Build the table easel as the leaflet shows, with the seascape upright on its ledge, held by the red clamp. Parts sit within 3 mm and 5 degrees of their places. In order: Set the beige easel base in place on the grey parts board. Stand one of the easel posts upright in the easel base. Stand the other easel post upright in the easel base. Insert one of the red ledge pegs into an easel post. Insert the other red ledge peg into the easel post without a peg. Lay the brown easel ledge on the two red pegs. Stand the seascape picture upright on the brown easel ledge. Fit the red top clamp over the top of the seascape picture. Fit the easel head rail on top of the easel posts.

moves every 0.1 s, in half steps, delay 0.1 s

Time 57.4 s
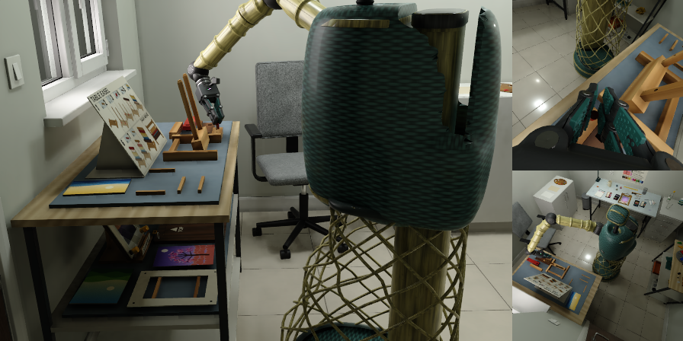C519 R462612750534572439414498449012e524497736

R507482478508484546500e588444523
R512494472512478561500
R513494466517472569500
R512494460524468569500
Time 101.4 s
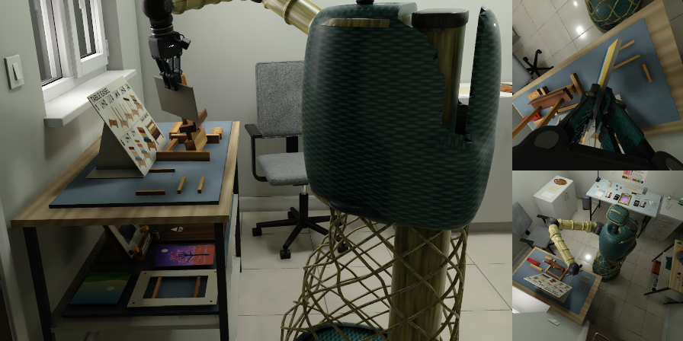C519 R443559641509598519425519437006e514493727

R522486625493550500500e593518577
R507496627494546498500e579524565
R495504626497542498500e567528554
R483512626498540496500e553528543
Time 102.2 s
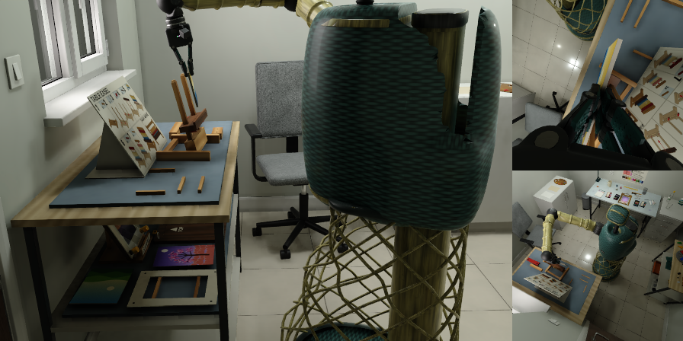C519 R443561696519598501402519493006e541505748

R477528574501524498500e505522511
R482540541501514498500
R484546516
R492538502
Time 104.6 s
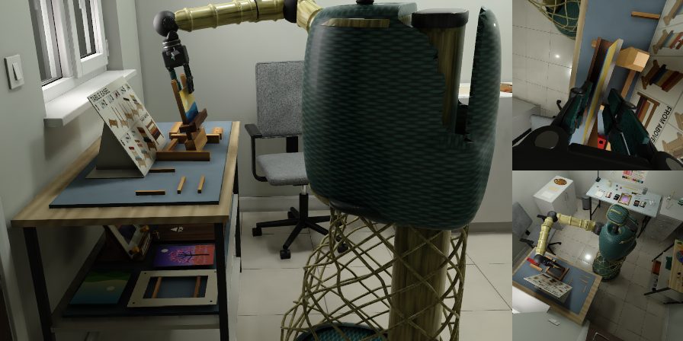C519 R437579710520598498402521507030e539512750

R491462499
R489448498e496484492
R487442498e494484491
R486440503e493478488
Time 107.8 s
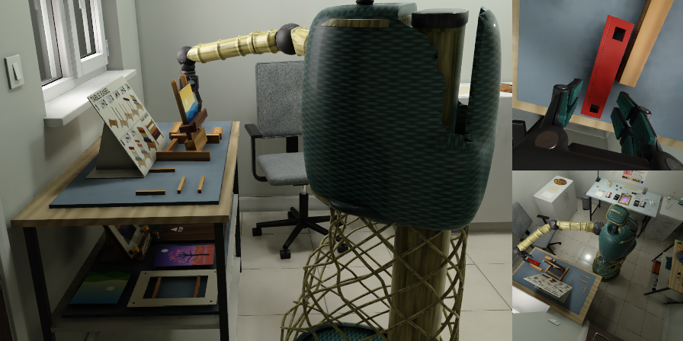C519 R428619807500600500400500500061e535542754

hold
R500510500
R500522500
R501532498
R500532500
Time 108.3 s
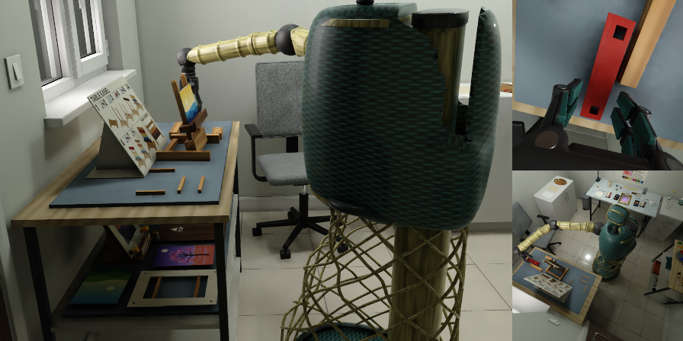C519 R428622807500600500400500500061e534544754

R502530501
R500524500499500502500
R501514498
Re503508502
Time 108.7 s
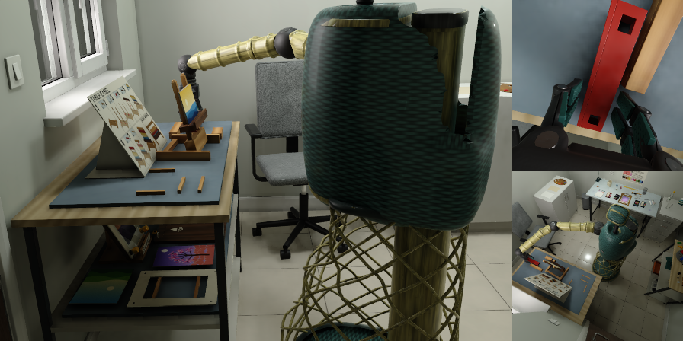C519 R428629807499600499400499500061e533546754

hold
R501498498500500500460
R500498500500500500460
R500498500500500500460
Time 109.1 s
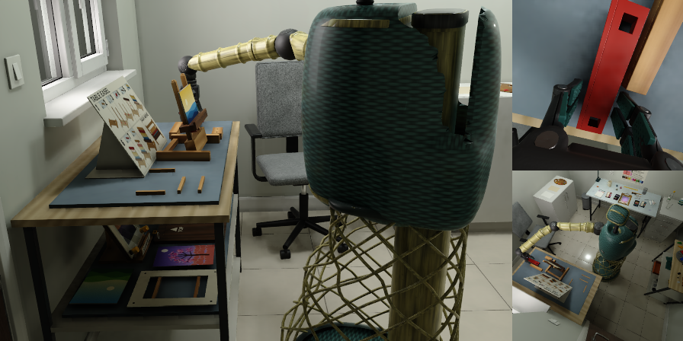C519 R428629807499600499400499500047e534547754

R499498497500500500490
R499498497500500500490
R499498497501500498490
hold
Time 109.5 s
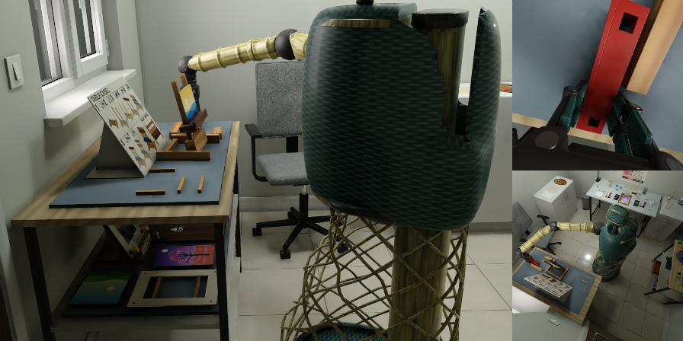C519 R428629807499600500400499500043e533547754

R501498498500500500500
hold
hold
hold
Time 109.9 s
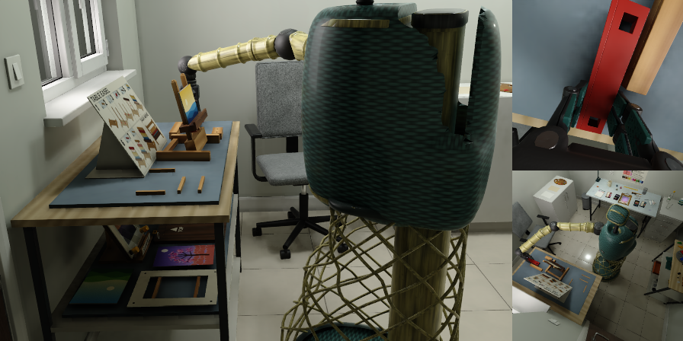C519 R428629807499600499400499500043e534547754

R498478499
R498458499
R501442496
R504434491e513474506
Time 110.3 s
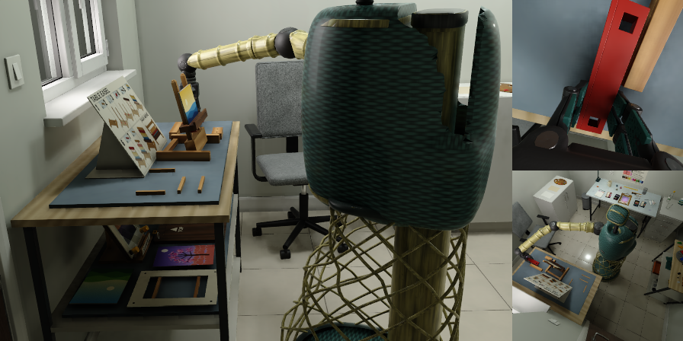C519 R428623807499600500400499500043e535543754

R508426474499500497500e523470508
R512418457
R516406441499502494500
R521396430499502494500
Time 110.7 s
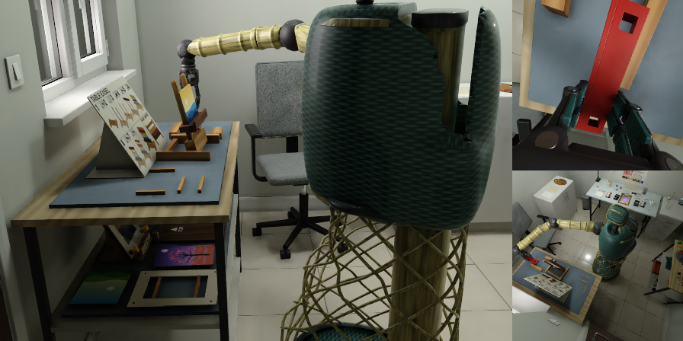C519 R430607801500600500400500500043e542534756

R521392425499502494500e537448506
R523392426497502493500e532454502
R521394425498502492500e523456498
R519394424498502492500e518454495
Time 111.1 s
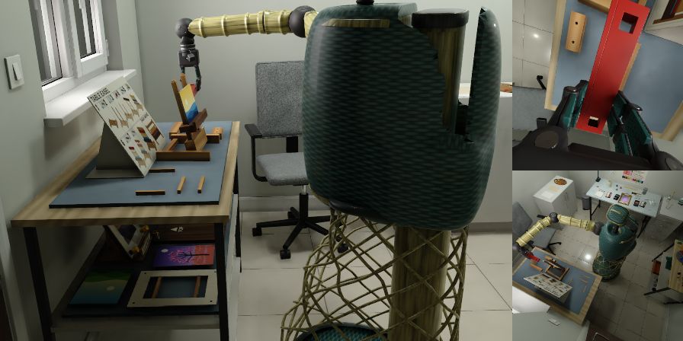C519 R434584785504600500400504501043e549523757

R519394424499504494500e516454494
R521392425499504494500e514454493
R521392425497502493500e509454489
R519394424498502492500e504454486
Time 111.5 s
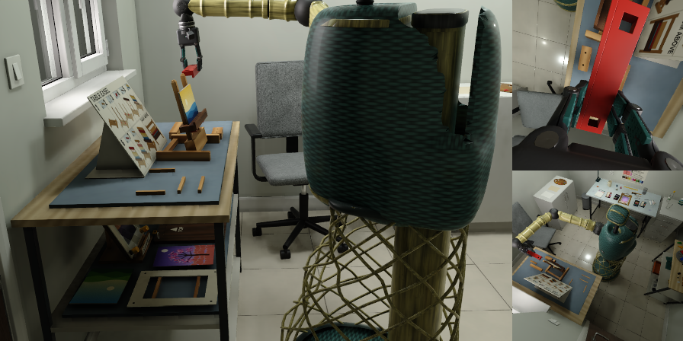C519 R439561769508600500400508503043e553513755

R516402415498502492500e497456483
R508412405500502493500e490450479
R496436391498502492500e480428465
R481466381498502492500e469402446
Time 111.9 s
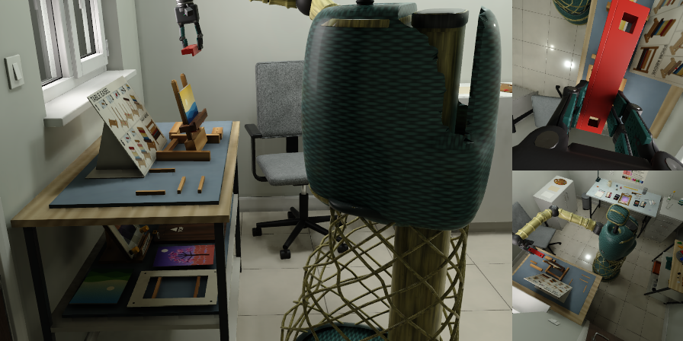C519 R441542750513599499401513505043e552501750

R466506381499504490500e456420444
R459536391500504493500e444464458
R462556417499502494500e447496474
R471562442498502496500e457510486
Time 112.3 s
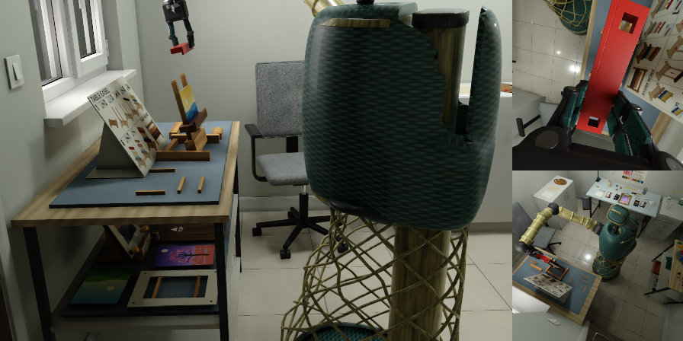C519 R434545726519598499402519507043e541490741

R487558465e478516500
R503552485e498520511
R507538497
R504524501
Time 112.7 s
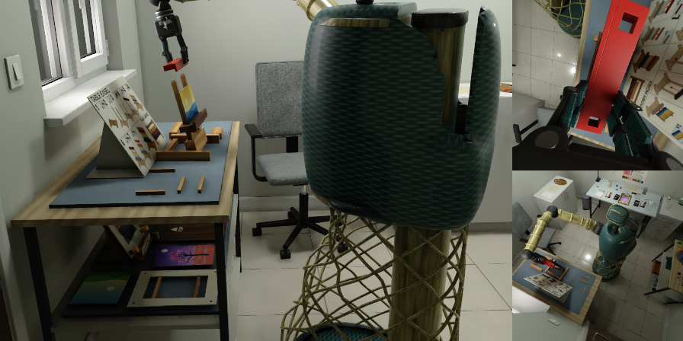C519 R432557720520598498402520508043e538494742

R501510498
hold
R501498498
hold
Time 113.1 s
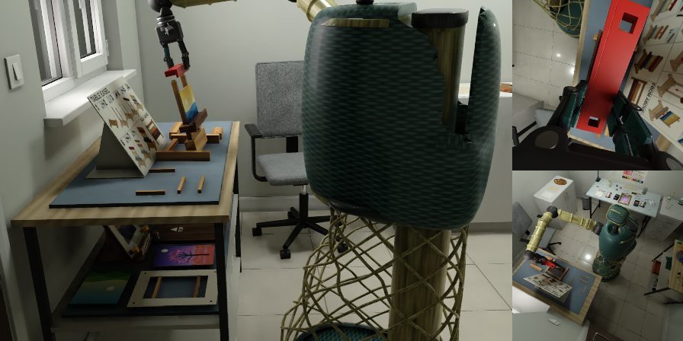C519 R432559720520598498402520507043e538494742

hold
hold
R502506497
R502516497
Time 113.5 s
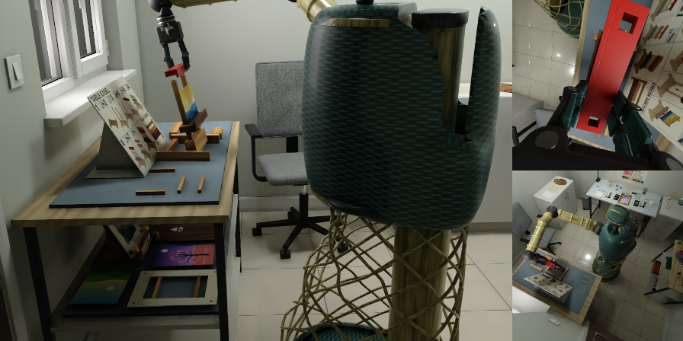C519 R432559720520598498402520508043e538494742

R503522499
R504522498
R507522497
R507524497e503516509
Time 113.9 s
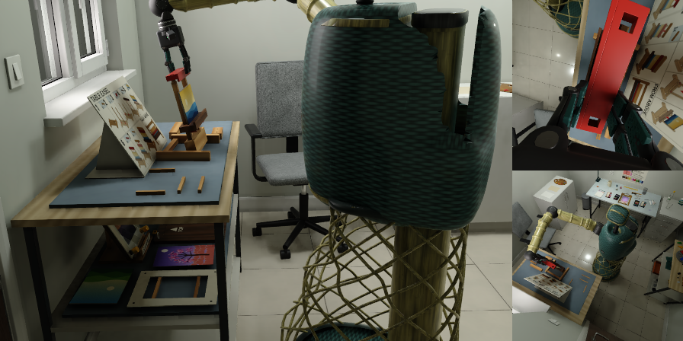C519 R433564720520598498402520507043e539495743

R508528498
R508530498
R507526497
R507520497
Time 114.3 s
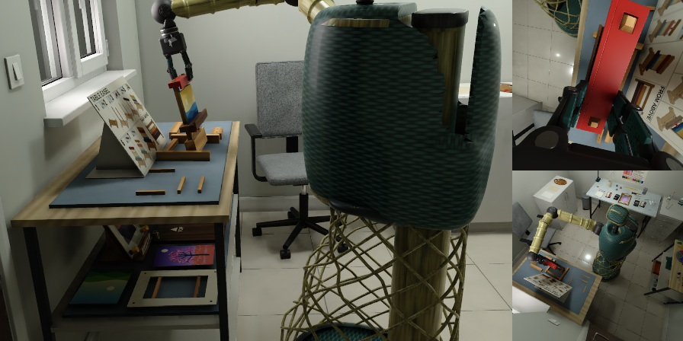C519 R435571720520598498402520508043e540498745

R506514499
R503510499
hold
hold
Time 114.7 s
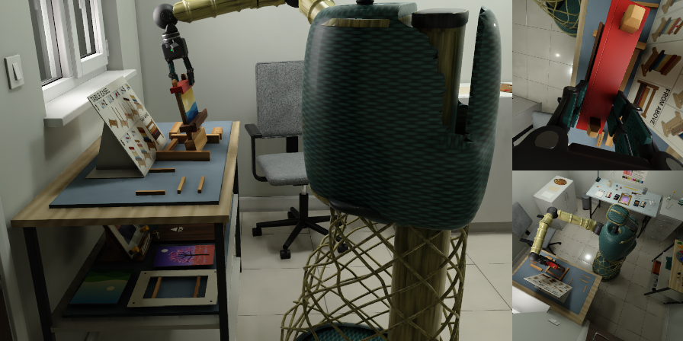C519 R435574720520598498402520508043e540499745

R501498498
hold
hold
R499500497500500500515
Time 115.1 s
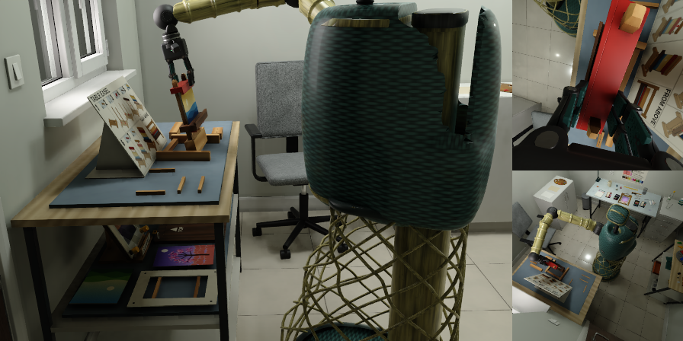C519 R435574720520598498402520508043e540499745

hold
hold
R500498500
R500496500
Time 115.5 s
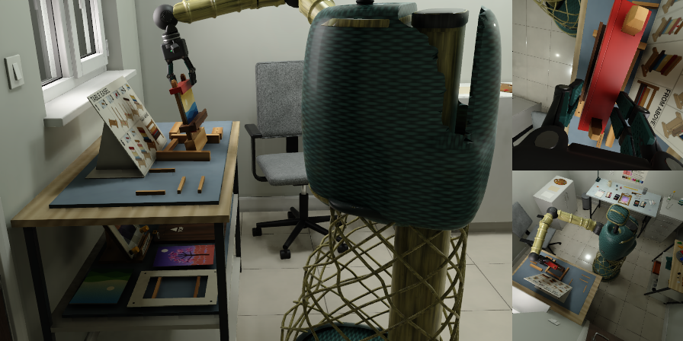C519 R435574720520598498402520508058e540499745

R496480499e498498499
R491460499e496492495
R486446503e495484489
R484442513e493482488
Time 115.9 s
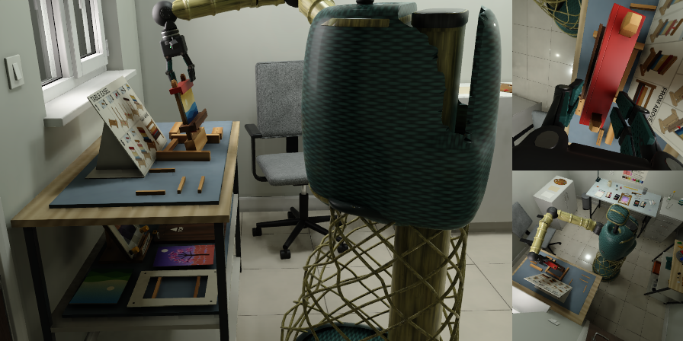C519 R434568720520598498402520508058e539497744

R476454547501498503500e499492494
R469474583500498507497e496508502
R464502608499498509500e493522507
R462526619501496510500e489530509
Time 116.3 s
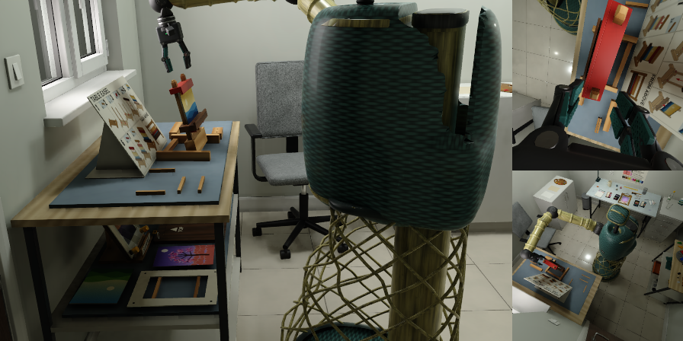C519 R429560733517599498402517507055e538498744

R465554611502496511500e487540513
R468580594502496511500e487550516
R476602580502496511500e488556518
R479614568502496511497e491558518
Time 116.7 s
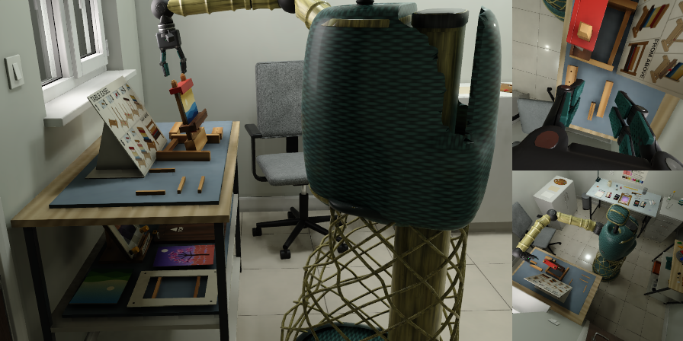C519 R422573756510599498401510504055e535508747

R482620560502496511500e489560517
R483620554502498508496e489562512
R484616552502498508500e486562510
R485610548503496509500e487558508
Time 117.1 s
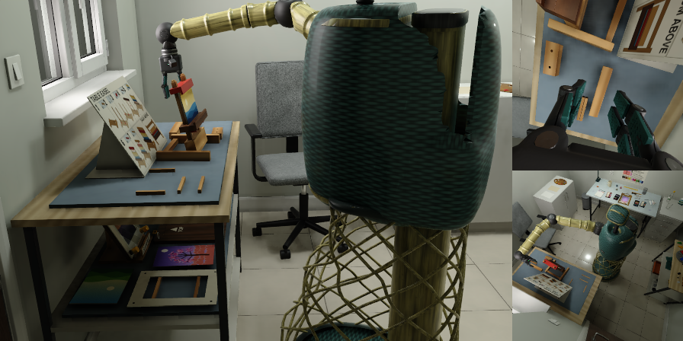C519 R418599769504600499400504502050e532522750

R489594534502498508500
R493574517
R498550503
R500532500
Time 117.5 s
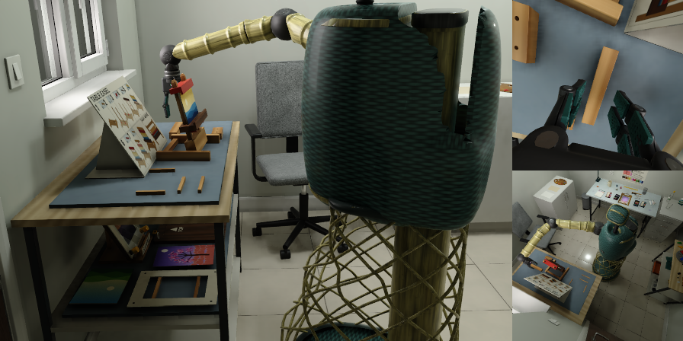C519 R416617776500600499400500501050e529530750

R501516498
R501506498
hold
hold
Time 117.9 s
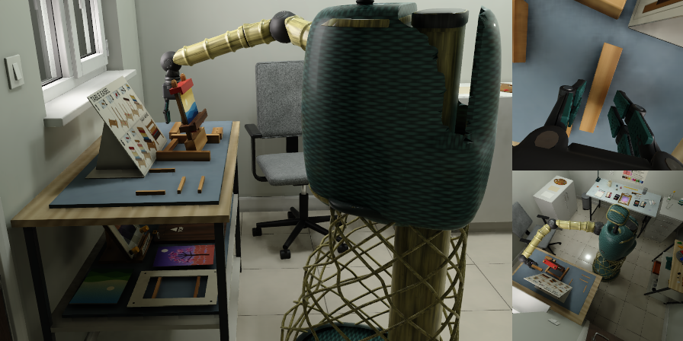C519 R416621776500600500400500501050e529531750

hold
R498510499
R498524499500498500500
R500534500e499522502
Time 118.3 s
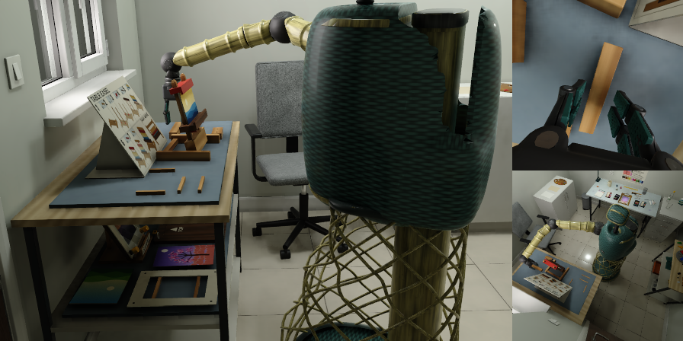C519 R416623776500600500400500500050e528532750

R500534500
R501532498
R499524497
R500514500
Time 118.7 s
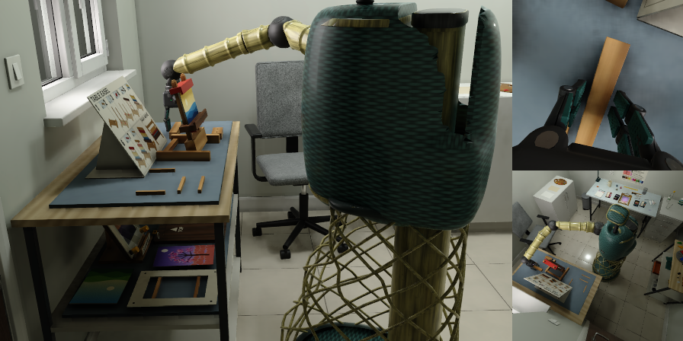C519 R416630776500600499400500500050e527536750

hold
hold
R499498497500500500460
R499498497500500500460
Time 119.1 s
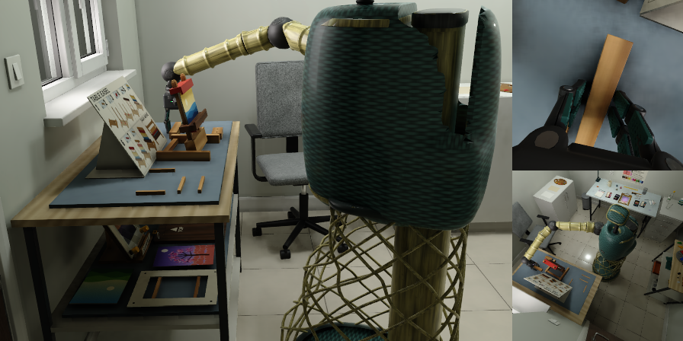C519 R416631777500600499400500500044e527536750

R501498498500500500460
R501500498500500500490
R500498500500500500490
R500498500500500500490
hold
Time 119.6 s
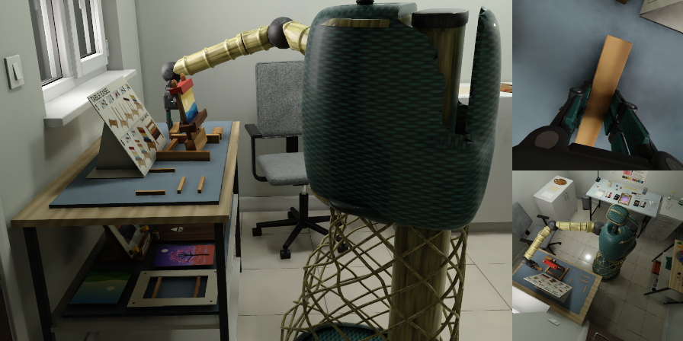C519 R416631777500600499400500500032e527536750

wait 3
R499478497
R499458497
R501442496e511476502
R501434491e512476503
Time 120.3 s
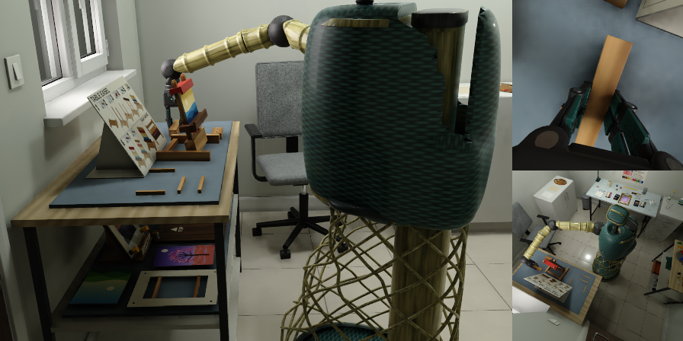C519 R416625777499600499400499500032e529532750

R505422482501500498500e511464502
R506410470501502496500e512450496
R508396455500502493500e512446493
R511386447500502493500e510442492
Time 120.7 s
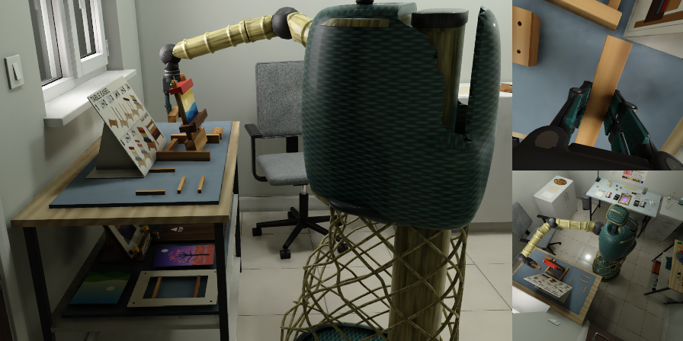C519 R417608772501600500400501501032e532522750

R512380446498504492500e511438488
R513380444498504492500e507442486
R512382443499502490500e502444482
R511382440499502490500e502444479
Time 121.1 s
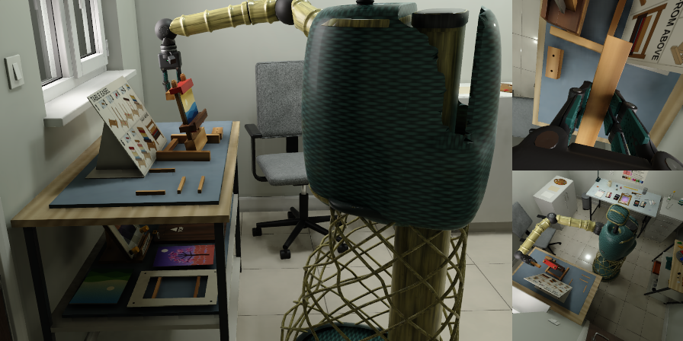C519 R419582760506600499400506503032e535510747

R513386434498502492500e502444479
R515394423500502493500e503446478
R518408408499504490500e501450477
R521426393499504490500e498454477
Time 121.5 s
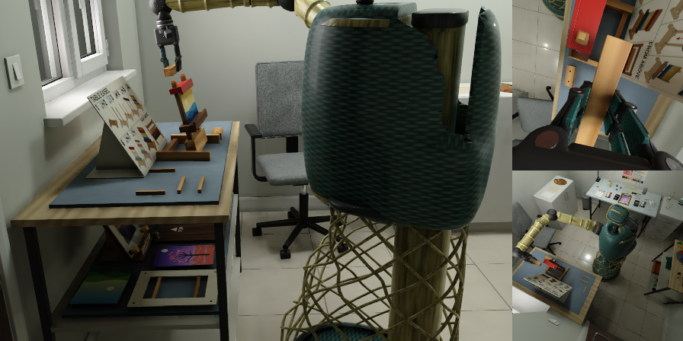C519 R422559745512599499401512504032e536498743

R523450383499504490500e497460479
R525470380499502490500e494468479
R523492390498502492500e492478483
R519510410499502494500e493488488
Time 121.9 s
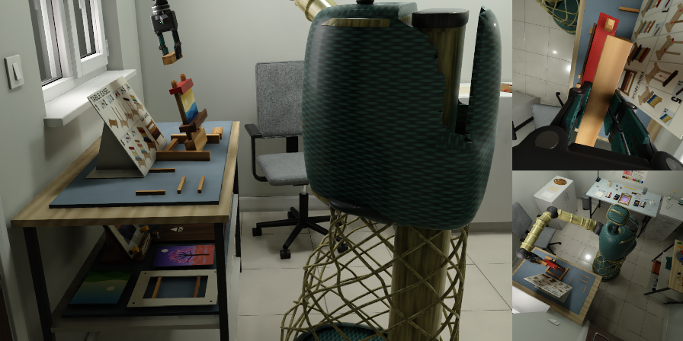C519 R427549720518598499402518507032e535490739

R517532446498502496500e497504501
R513544480e502514508
R507540497e501516510
R504526498
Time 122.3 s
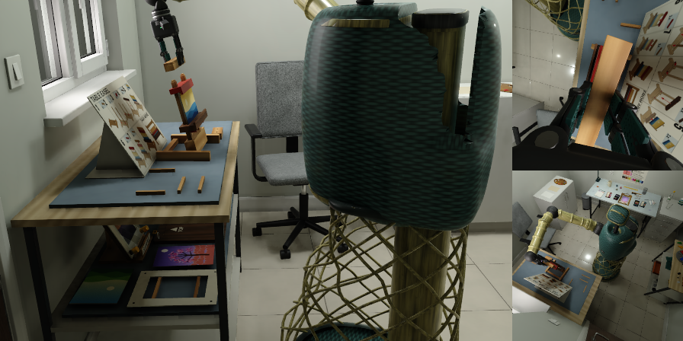C519 R430556711520598498402520508032e535492739

R502510497
hold
hold
R500500500
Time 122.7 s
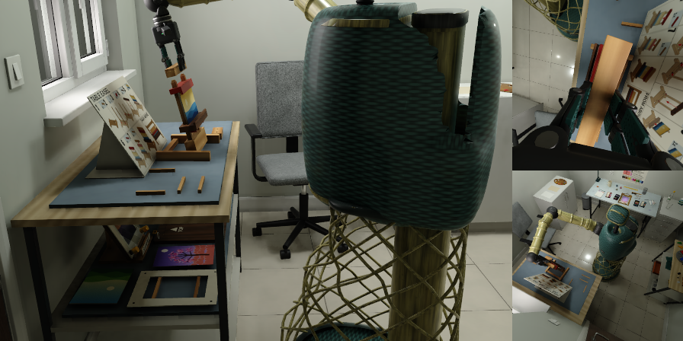C519 R431559711520598498402520508032e535492740

hold
hold
R498506499
R498514499
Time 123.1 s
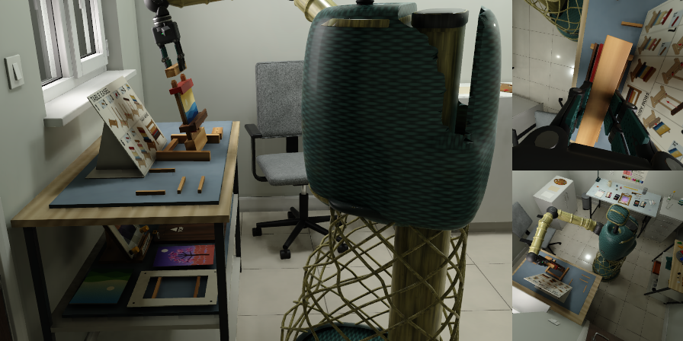C519 R430559711520598498402520508032e535493740

R500518500
R503516499501500498500
R506516499
R506516499
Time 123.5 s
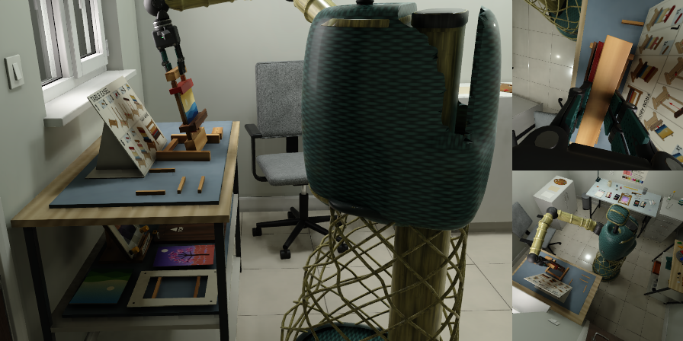C519 R431563711521598498403521508032e535494740

R506516499
R504514498
R504512498e503512507
R504508498
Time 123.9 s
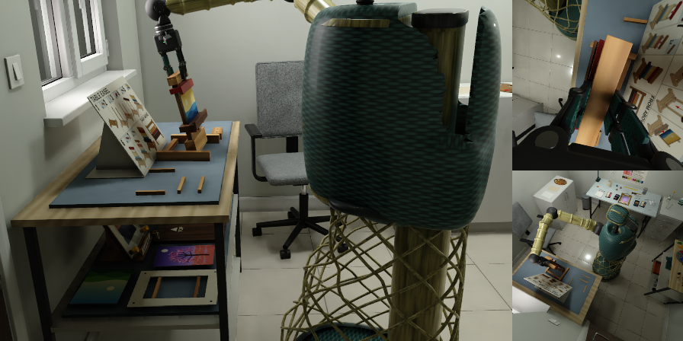C519 R432566711521598498403521508032e535495741

R501504498
hold
hold
R501502498500498500516
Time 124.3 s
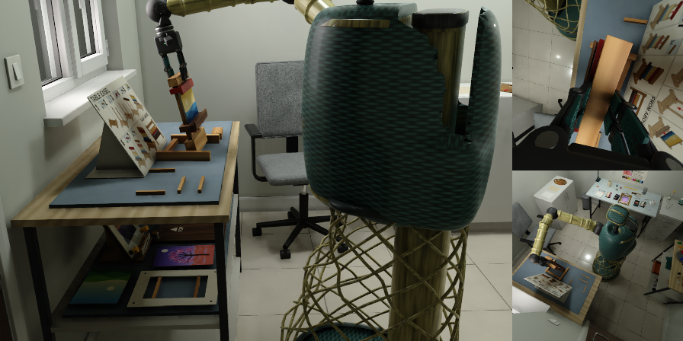C519 R432567711521598498403521508032e535496741

hold
hold
hold
R498490499
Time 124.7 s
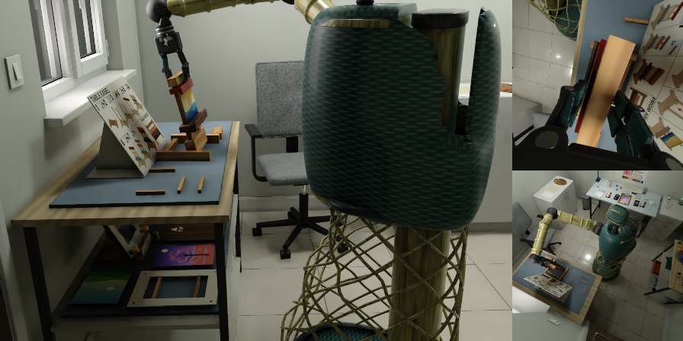C519 R432567711521598498402521507048e535496741

R494474498
R491458499
R492448497e498480489
R507446486e507480493
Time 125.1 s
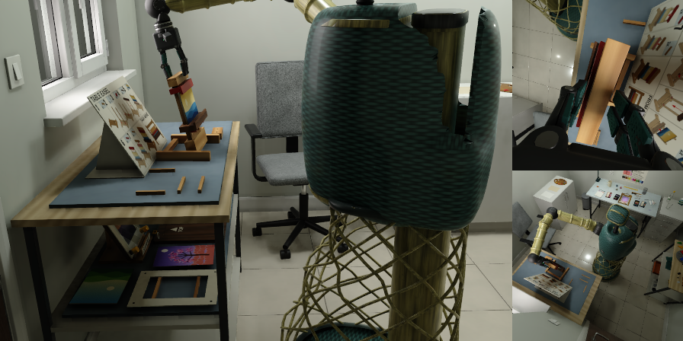C519 R431561711521598498402521507048e535492740

R530450469e522478500
R555456450e537476506
R574458436e550474507
R580462431e552474506
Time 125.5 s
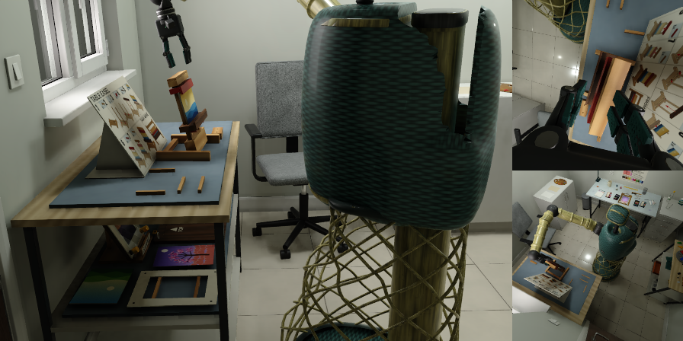C519 R439551703521598498402521507048e543487740

R578462434e547476505
R562470447e536482504
R542480463e523490501
R522490478e512494501
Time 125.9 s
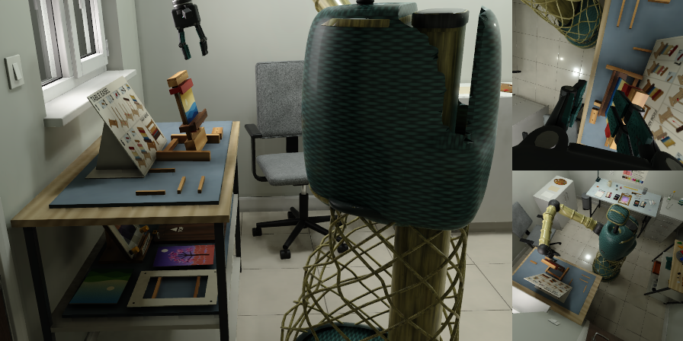C519 R454544690520598499402520507048e551483741

R509496489e503498499
hold
R501500498
hold
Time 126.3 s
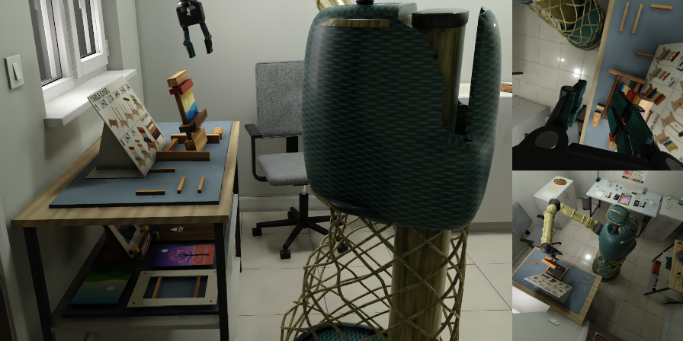C519 R456543688521598498402521507048e552483741

hold
hold
hold
hold
